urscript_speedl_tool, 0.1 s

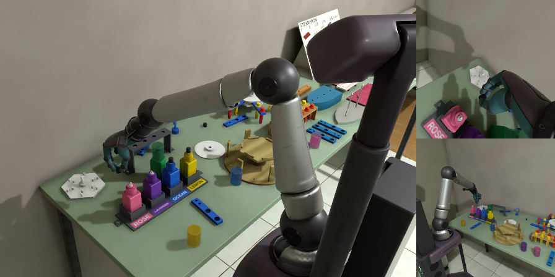R -224 738 920, 1 100 -1, -91 1 40, 8, tips 15 35 124, 23 58 125, 7 58 126, -10 42 60, -22 40 54. Base. Camera 880, 3 56 83, 100 -5 0

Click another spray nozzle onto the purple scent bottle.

speedl(in_tool([-0.051, -0.050, -0.057, -0.01, -0.02, 1.53]), a=5)
rq_move(255)
set_thumb([0.000, 0.000, 0.000])
set_index([0.001, -0.011, -0.002])
set_middle([0.000, 0.000, 0.000])
set_ring([0.000, 0.001, -0.011])
set_little([0.000, 0.000, 0.000])
set_base([0.000, 0.000, 0.00])
